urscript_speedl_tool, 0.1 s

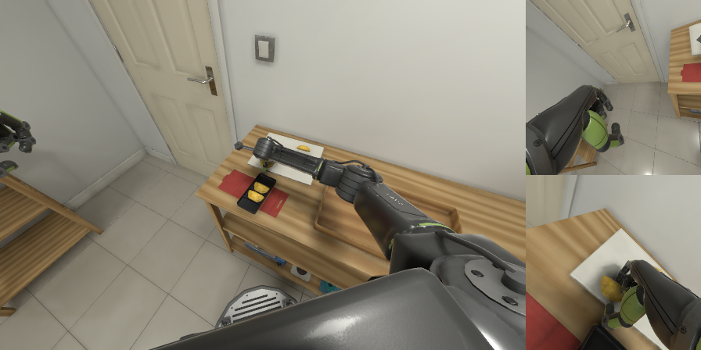R 18 586 546, -1 100 1, 28 -1 96, 29, tips 16 16 107, 16 77 107, 6 44 74, -10 40 66, -21 39 59. L -412 217 212, -1 100 0, 24 1 -97, 15, tips 17 -26 107, 18 -68 108, 6 -43 74, -10 -40 66, -22 -39 60. Base. Head -14 50. Camera 593, 0 77 64, 100 0 0

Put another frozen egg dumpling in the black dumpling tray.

speedl(in_tool([0.000, 0.000, 0.000, 0.00, 0.00, 0.00]), a=5) # right
rq_move(208) # right
set_thumb([0.005, 0.063, 0.001]) # right
set_index([0.005, -0.060, 0.005]) # right
set_middle([0.000, 0.000, 0.000]) # right
set_ring([0.000, 0.000, 0.000]) # right
set_little([0.000, 0.000, 0.000]) # right
speedl(in_tool([0.000, 0.000, 0.000, 0.00, 0.00, 0.00]), a=5) # left
rq_move(216) # left
set_thumb([0.000, 0.000, 0.000]) # left
set_index([0.000, 0.000, 0.000]) # left
set_middle([0.000, 0.000, 0.000]) # left
set_ring([0.000, 0.000, 0.000]) # left
set_little([0.000, 0.000, 0.000]) # left
set_base([0.000, 0.000, 0.00])
set_head([0.00, 0.00])
